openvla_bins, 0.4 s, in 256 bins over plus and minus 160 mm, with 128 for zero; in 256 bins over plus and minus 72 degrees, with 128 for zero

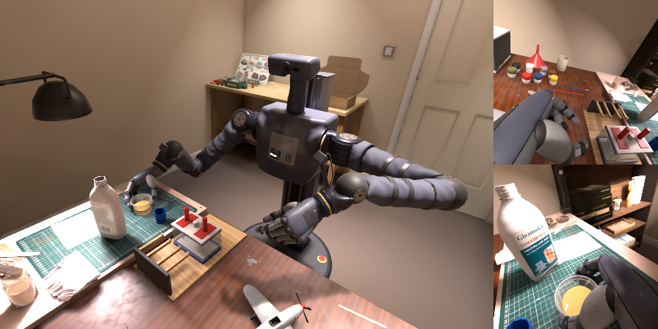R -360 132 913, 8 96 -28, -99 4 -14, 57, tips 15 10 124, 21 82 125, 4 82 125, -12 80 122, -28 79 109. L 42 145 651, -75 31 59, 46 -39 80, 14, tips 15 -26 124, 15 -67 126, 6 -44 74, -10 -40 66, -22 -39 59. Base. Camera 593, 4 -88 -47

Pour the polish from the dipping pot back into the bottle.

127 107 116 129 128 128 112 128 128 128 128 128 128 128 128 128 128 128 128 128 128 128 128 128 128 128 128 128 37 128 128 128 128 128 128 128 128 128 128 128 128 128 128 128 128 128 128
